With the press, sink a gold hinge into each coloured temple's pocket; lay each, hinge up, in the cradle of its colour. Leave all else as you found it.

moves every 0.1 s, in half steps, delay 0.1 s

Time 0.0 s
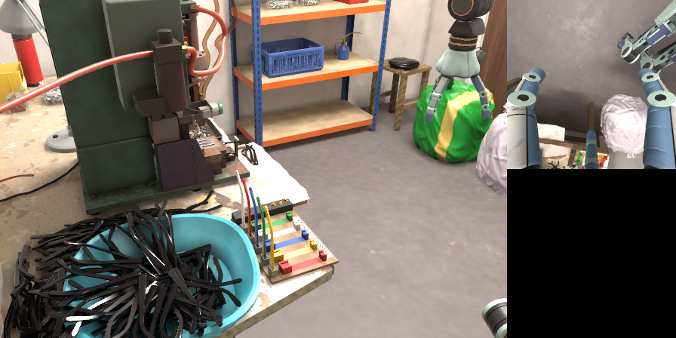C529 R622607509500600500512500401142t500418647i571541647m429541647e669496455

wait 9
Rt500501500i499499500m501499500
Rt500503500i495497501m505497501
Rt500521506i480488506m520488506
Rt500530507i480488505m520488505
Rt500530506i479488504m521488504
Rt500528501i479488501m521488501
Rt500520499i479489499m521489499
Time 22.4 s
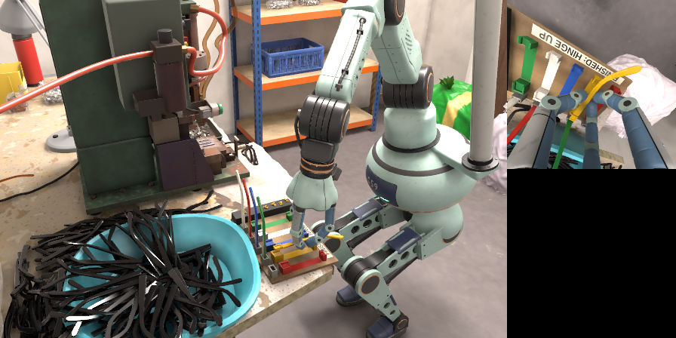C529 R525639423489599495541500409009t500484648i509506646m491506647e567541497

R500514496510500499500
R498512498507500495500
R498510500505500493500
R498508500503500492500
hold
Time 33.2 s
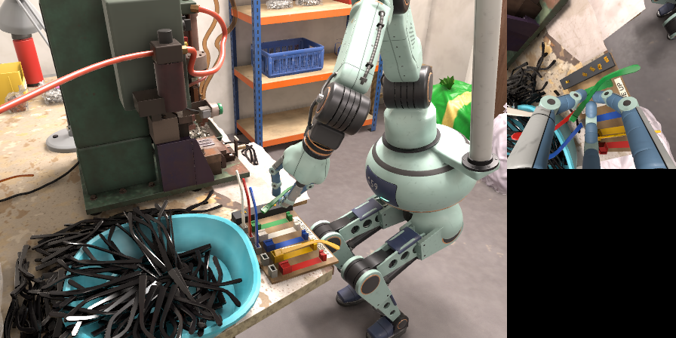C529 R516630447466591525571542443009t500483648i509505646m491505646e570536501

R490522515454548478500
R491526505456546480500
R494526499465538486500
R496528498475526489500
R498524498487512494500
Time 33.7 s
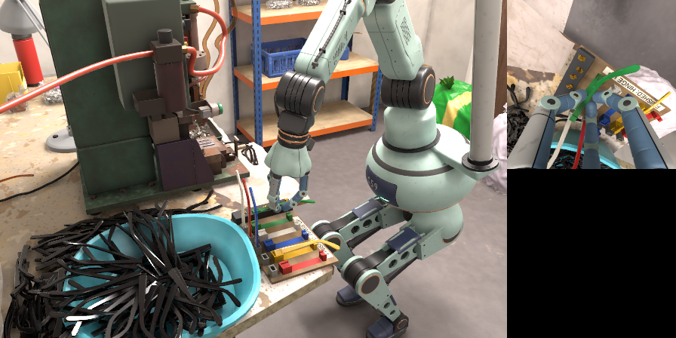C529 R515636448487599498543504410009t500483648i509505646m491505646e567532511

R500516498
R502508500
hold
R500500500
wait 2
R500506496504500500500
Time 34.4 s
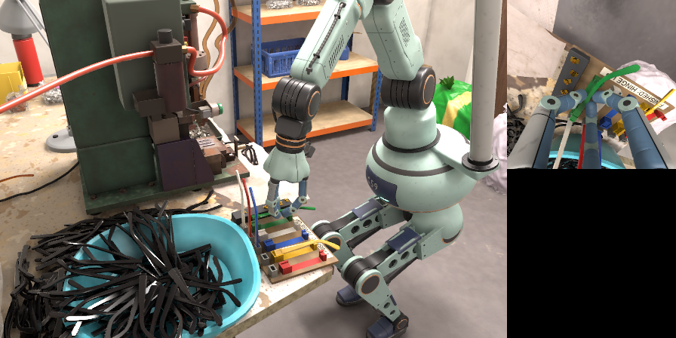C529 R515639448488599495540500408009t500483648i509505646m491505646e566533511

R501512494508502499500
R501514494508502497500
R500512496507502493500
R500510498505500493500
R498508500505500493500
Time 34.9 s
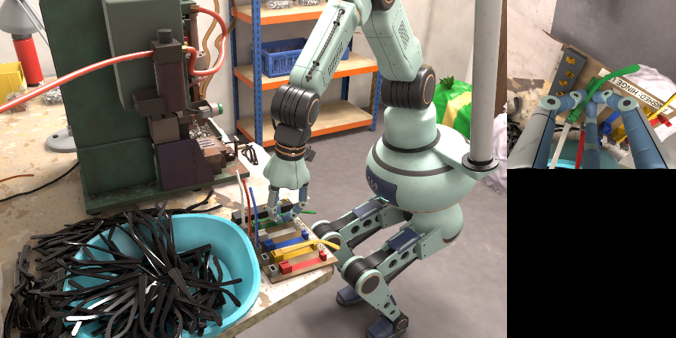C529 R515642447491600501539504408009t500483648i509505646m491505646e564536507

hold
hold
hold
Rt500498499i498500500m501500500
R500502500i497501500m502500500
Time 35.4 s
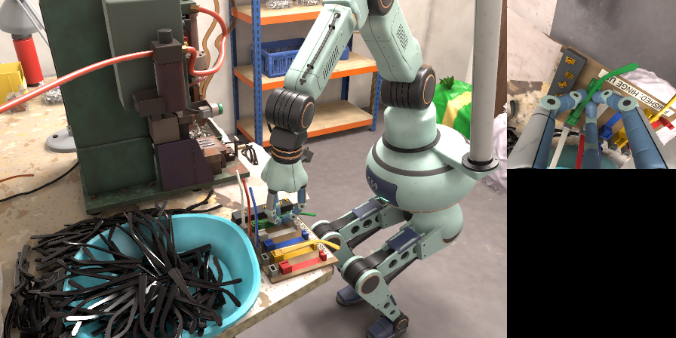C529 R515643447494600503539505408009t500483648i509504646m491505646e562537506

Rt500498500
Rt500498499i499500500m502500500
Rt500497500i501500501
Rt500497500m499500500
hold
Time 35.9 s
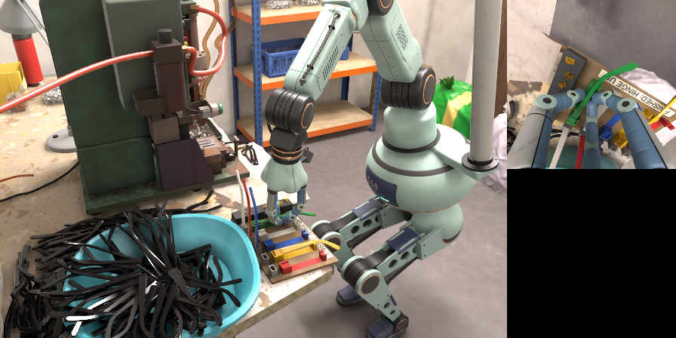C529 R515643447494600503539505408009t500480647i508505646m493505646e562538506

hold
Rt500501500
hold
Rt500501499
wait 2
R500500498
R500498498
R498490498
R498480498
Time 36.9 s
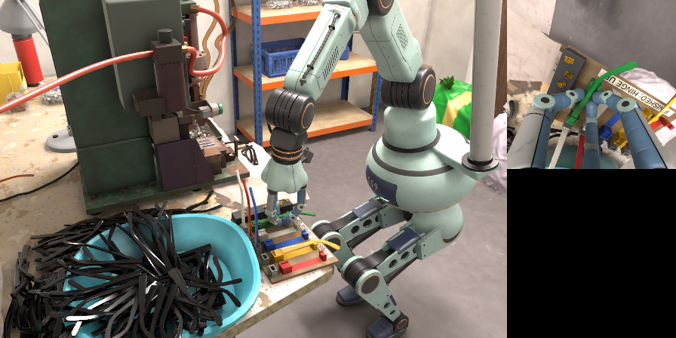C529 R515643446494600503539505408011t500479646i508505647m491505646e562538506

R502468498504496502500
R504460497507488505500
R508460497519474510500
R513468496528460518500
R513472492536450523500
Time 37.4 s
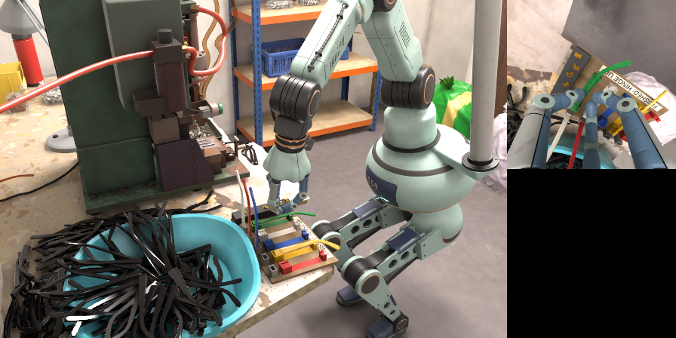C529 R516635446489599509548513413011t500479646i508505647m491505646e565536506

R513476490541444525500
R512482487545444524500
R508484485547444524500
R506488481550444522500
R504490480550446522500
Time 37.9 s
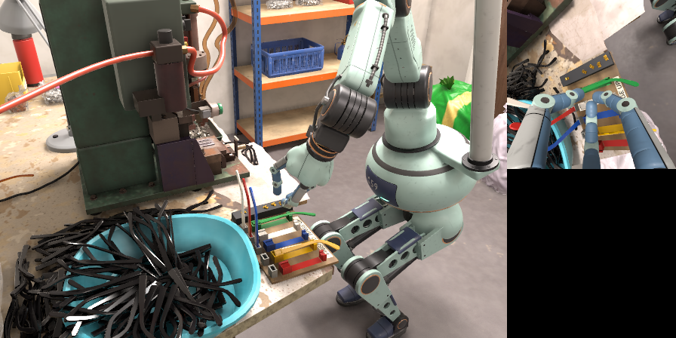C529 R518628444458585532575552460011t500479646i508505647m491505646e572538498

R504490480550446522500
R504492482552444522500
R502496482552444522500
R500500480550444522500
R499504478550444522500
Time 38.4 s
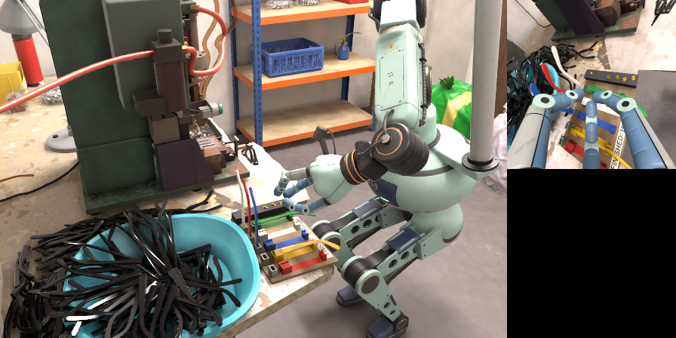C529 R517625439425556535565570529011t500479646i508505647m491505646e577543489

R499506478551444524500
R496508479550446522500
R496508481550444522500
R494508481550444522500
R492508483550444522500
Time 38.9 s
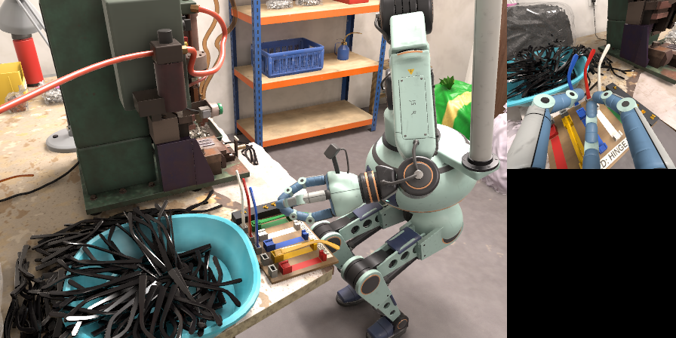C529 R516625432404527508521551583011t500479646i508505647m491505646e579545486

R483516488550444522500
R472522495548446520500
R466524500540454517500
R466522500529466514500
R472516497517480508500
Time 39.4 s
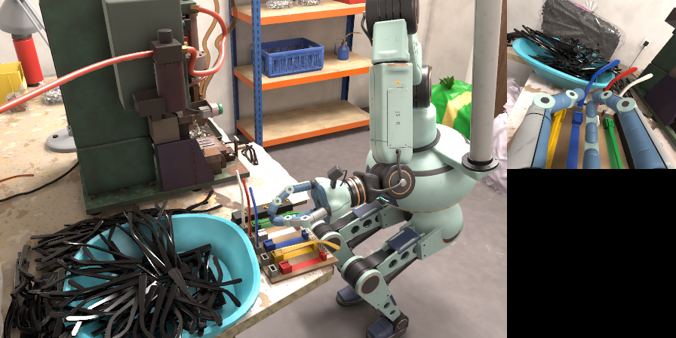C529 R511630429406513468469509595011t500479646i508505647m491505646e572545489

R480508496508492503500
hold
R498498500
hold
hold
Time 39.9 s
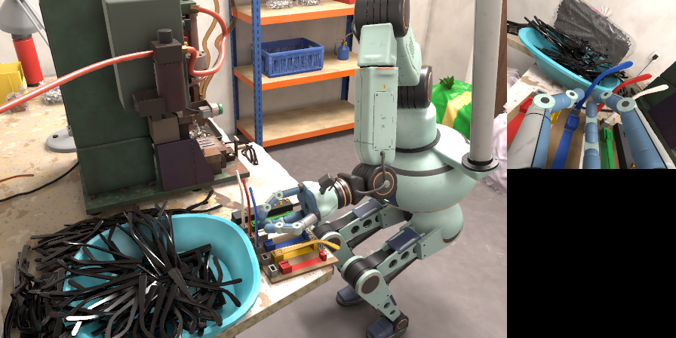C529 R506632428409513461461500592011t500479646i508505647m491505646e569546490

R492502499500498500500
R482502496
R479502493
R483502494
R491502495
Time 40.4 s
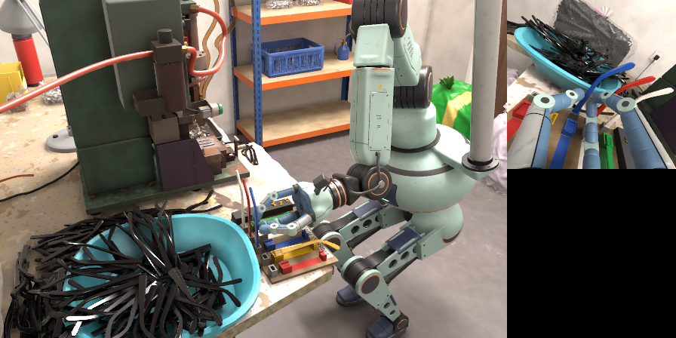C529 R503632427409513460460500592011t500479646i508505647m491505646e567547491

R497502496
hold
hold
R500500500
hold
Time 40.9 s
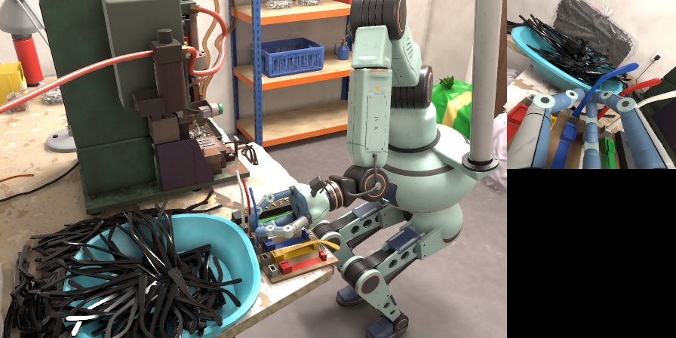C529 R502632426409513460460500592011t500479646i508505647m491505646e567547490

Rt500502501
Rt500503500
hold
Rt500503500
hold
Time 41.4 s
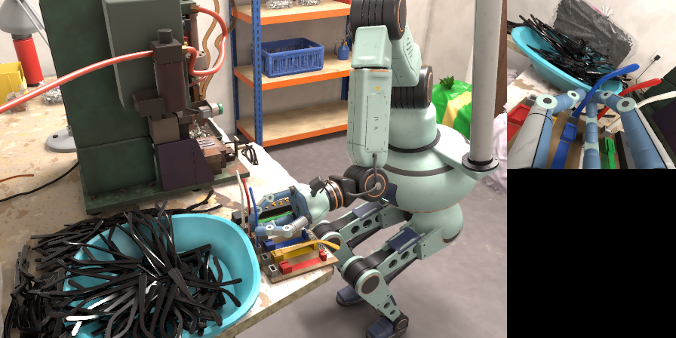C529 R502632426409513460460500592010t500481647i508505647m491505646e567547490

Rt500503500
Rm501499500
Rt500503500m501498500
Ri501499499
Ri502498500
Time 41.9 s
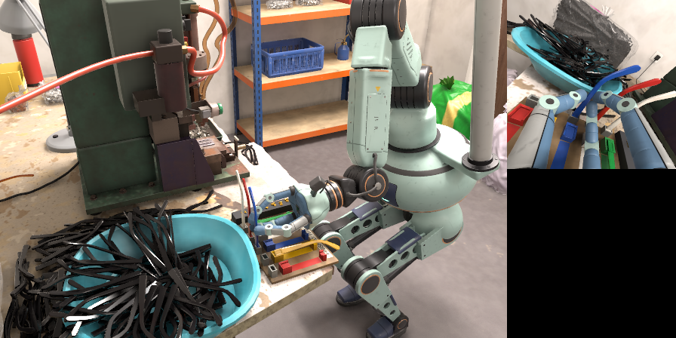C529 R502632426409513460460500592008t500483647i508506647m492505647e567547490

Rm500497499
Ri501498499
Ri499498499
R500498500
R500486500
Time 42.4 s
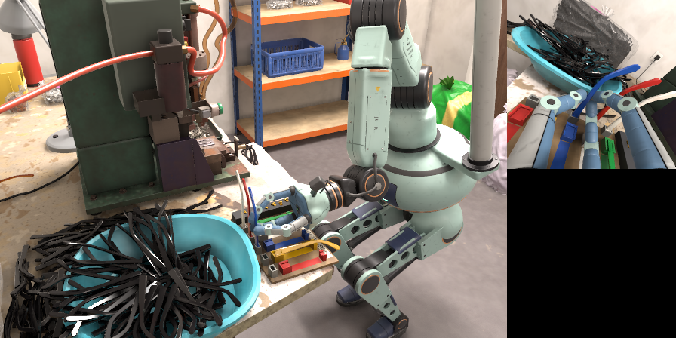C529 R502632426409513460460500592008t500483648i509505646m492505647e567547490

R500476500
R500470500
R500472500
R500482500
hold
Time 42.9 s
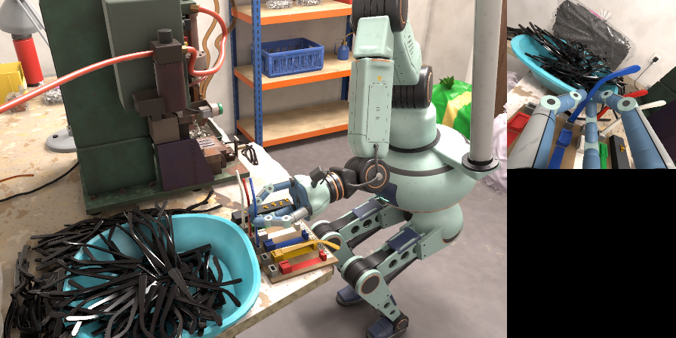C529 R502626426409513460460500592008t500483648i509505646m491505647e568543493

hold
hold
hold
hold
R506496501496502500500
R514490502492508497500
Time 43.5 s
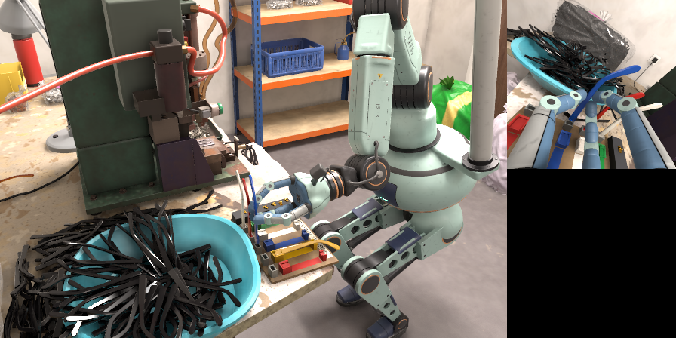C529 R502626426409513460460500592008t500483648i509505646m491505647e568543494

R528488503481520492500
R540488505469534488500
R542492505462544483500
R535496506456550480500
R530496506452554478500
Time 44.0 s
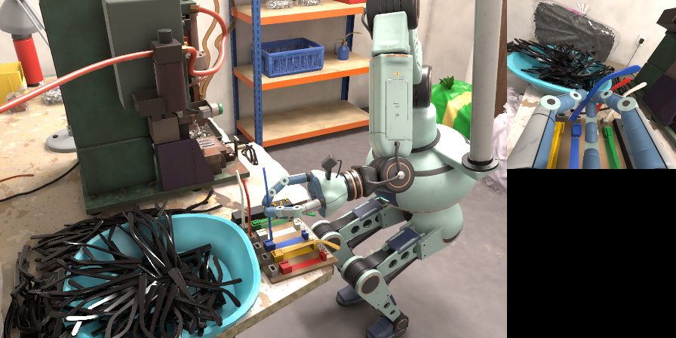C529 R510623428403514479483523596008t500483648i509505646m491505647e574543490

R524498505452552478500
R520498504452552478500
R517498506452554480500
R517498506452554480500
R517498506452552478500
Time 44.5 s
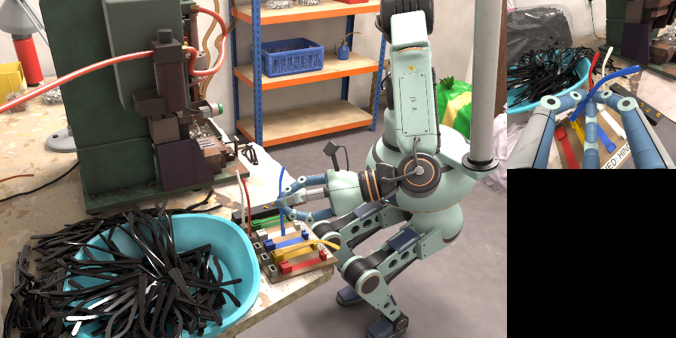C529 R516623430407533517535561571008t500483648i509505646m491505647e579545485

R515498506452552478500
R511502505452552478500
R506508503452552478500
R502512502452552478500
R500514504452552478500
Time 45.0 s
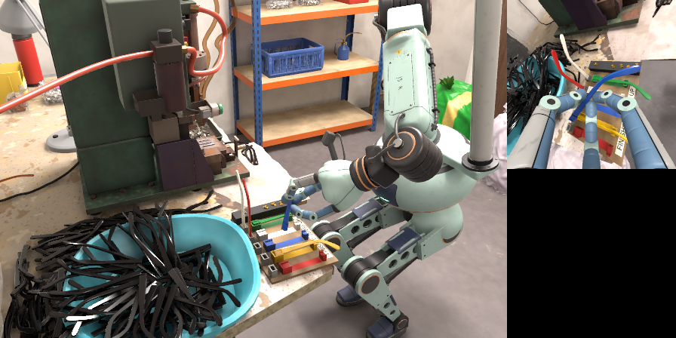C529 R521624432431563536570570513008t500483648i509505646m491505647e578546486

R500514504452552478500
R500514504452552478500
R500516504452552478500
R500516504452552480500
R500518502452550480500
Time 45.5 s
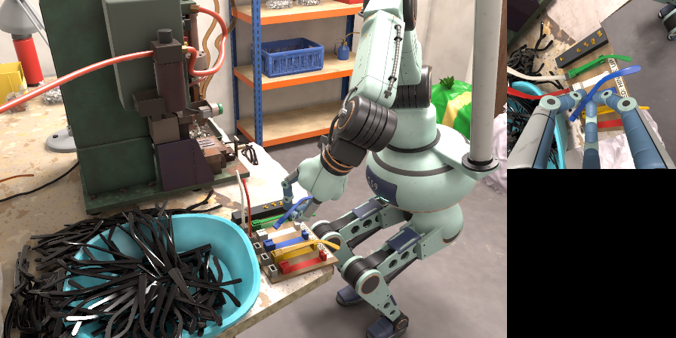C529 R522629433463589528573546449008t500483648i509505646m491505647e572543492

R498522500454548478500
R494524497456548478500
R495526495466538484500
R497528496475526489500
R498522498487512494500
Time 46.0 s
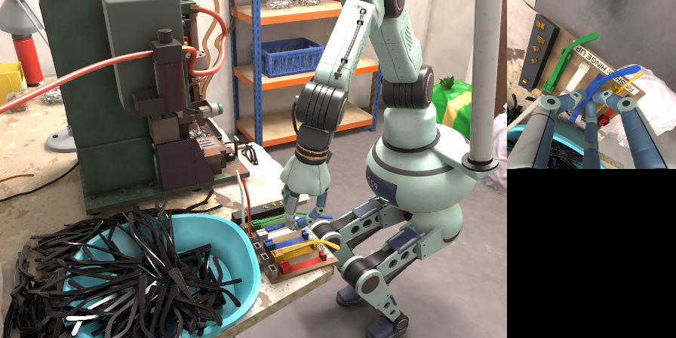C529 R522636431486599501545507411008t500483648i509505646m491505647e567538501

R500516500
hold
R500502500500500500500
R500500502
hold
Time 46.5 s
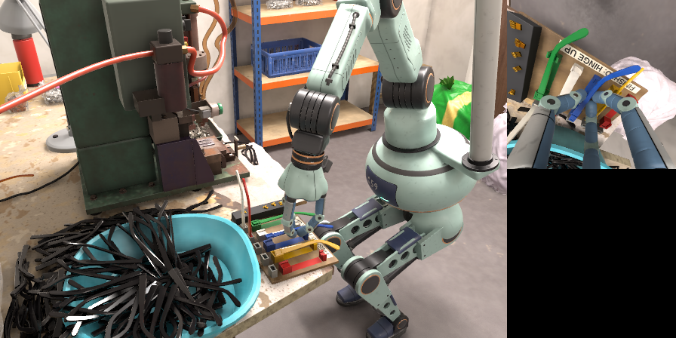C529 R522639431489599495540500408008t500483648i509505646m491504647e566538502

R500502500
R502506498504500500500
R502512496508500501500
R503514494508498497500
R500512496507500493500
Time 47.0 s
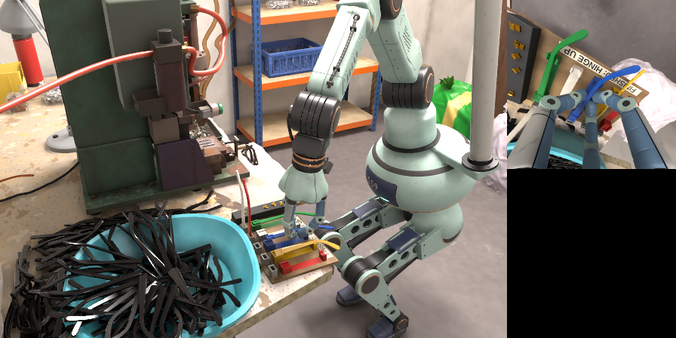C529 R522641431489599498540503409008t500483648i509505646m491504647e566539500

R498510500505500493500
R498508500505500495500
R500506500502500496500
hold
hold
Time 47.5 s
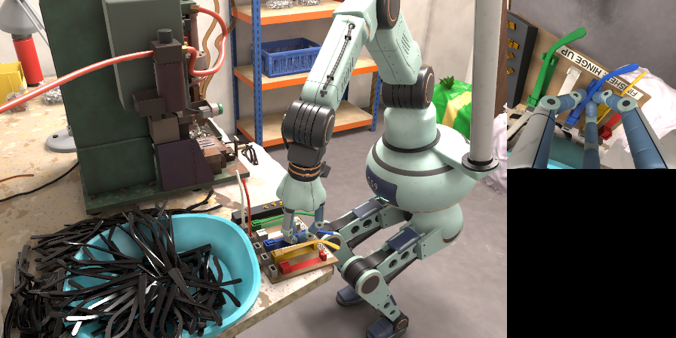C529 R522643430494600503541505409008t500483648i509505646m492504646e564543497

Rt500498499i499500500m500501500
hold
R500500500t500498500m500501501
Rt500498500
Rt500497500
Rm500499499
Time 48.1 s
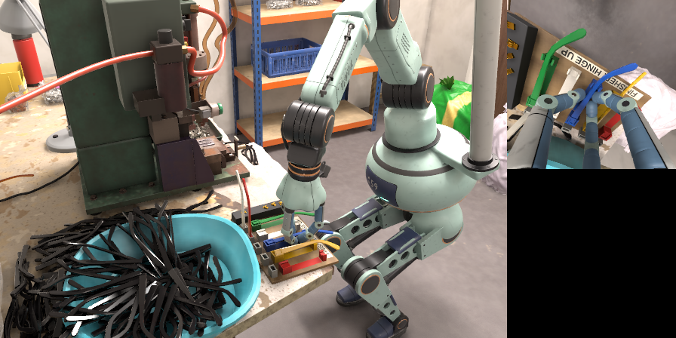C529 R522643430494600503541505409010t500481648i508505647m491506647e564543497

Rm500499499
hold
Rt500501499
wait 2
R500500498
R498498498
R498490498
R500480498
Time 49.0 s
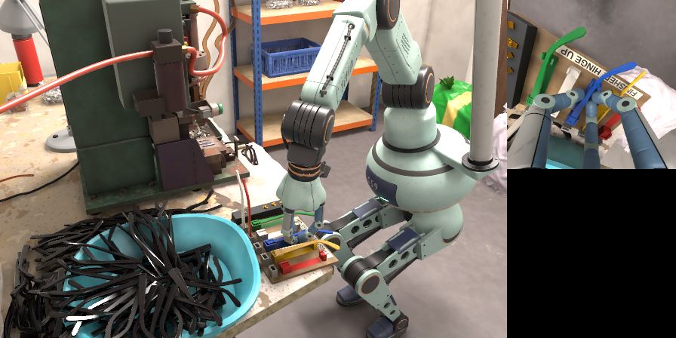C529 R522643430494600503541505409010t500479646i508505646m491505646e564543497

R502470498504496502500
R504462500507490505500
R505460505519474512500
R505464507530458520500
R507472507537448525500
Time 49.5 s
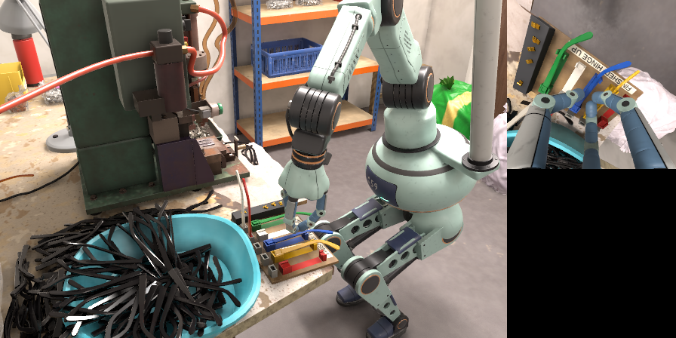C529 R522635431489599509549513414010t500479646i508505646m491505646e566541497

R507476507543444525500
R503480506547442526500
R497484506547444524500
R495488505550446522500
R495490505552446522500
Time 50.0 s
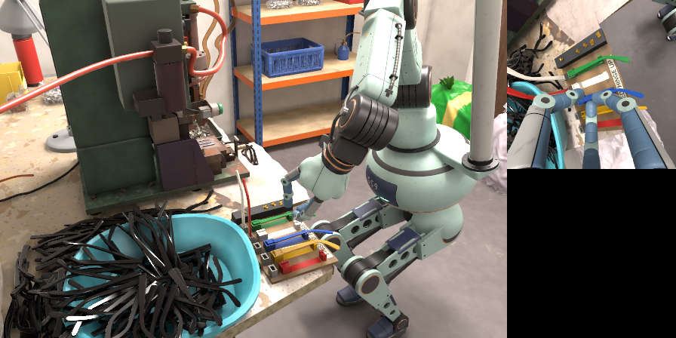C529 R522628433457585532575553461010t500479646i508505646m491505646e573543491

R493492505549446524500
R493492507549446524500
R491494507552444522500
R489500507552444522500
R487504506550446522500
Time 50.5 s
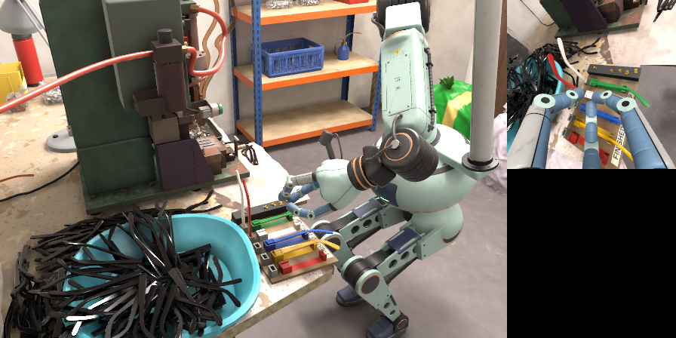C529 R519625435423555534564571530010t500479646i508505646m491505646e578544487

R487506506550446522500
R485508506552444522500
R483508508550444522500
R483508508550446522500
R481508508550446522500
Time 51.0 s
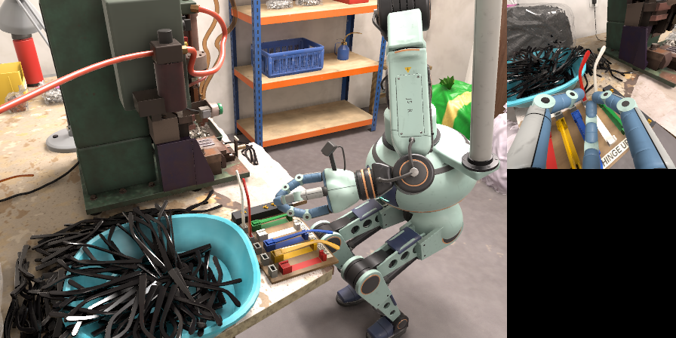C529 R515625436404526506519551584010t500479646i508505646m491505646e578543488

R475516507550444522500
R467522508548446522500
R463524506540456519500
R466522500529468514500
R474516497517480506500
